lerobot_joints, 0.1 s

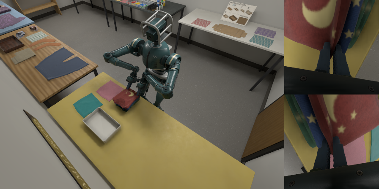R joints 86 26 -108 135 39 -95 24, 375 -69 86, 61 -1 -79, 79 -1 61, 8. L joints 84 26 -106 135 39 -95 23, 371 61 85, 60 -1 -80, -80 -1 -60, 7. Torso joints 362. Base. Camera 962 638 1125, -46 -41 -78, -65 76 -2
{"right_j1.pos": 86.5, "right_j2.pos": 25.8, "right_j3.pos": -107.6, "right_j4.pos": 135.1, "right_j5.pos": 39.4, "right_j6.pos": -94.6, "right_j7.pos": 24.3, "right_grip.pos": 7, "left_j1.pos": 84.3, "left_j2.pos": 25.5, "left_j3.pos": -105.7, "left_j4.pos": 134.9, "left_j5.pos": 38.9, "left_j6.pos": -94.8, "left_j7.pos": 23.0, "left_grip.pos": 7, "t1.pos": 362.4, "forward.pos": 0.0, "left.pos": 0.0, "turn_left.pos": 0.0}

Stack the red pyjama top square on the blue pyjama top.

{"right_j1.pos": 86.5, "right_j2.pos": 25.8, "right_j3.pos": -107.6, "right_j4.pos": 135.1, "right_j5.pos": 39.4, "right_j6.pos": -94.6, "right_j7.pos": 24.3, "right_grip.pos": 23, "left_j1.pos": 84.3, "left_j2.pos": 25.5, "left_j3.pos": -105.7, "left_j4.pos": 134.9, "left_j5.pos": 39.0, "left_j6.pos": -94.8, "left_j7.pos": 23.0, "left_grip.pos": 23, "t1.pos": 362.3, "forward.pos": 0.1, "left.pos": 0.1, "turn_left.pos": 0.0}
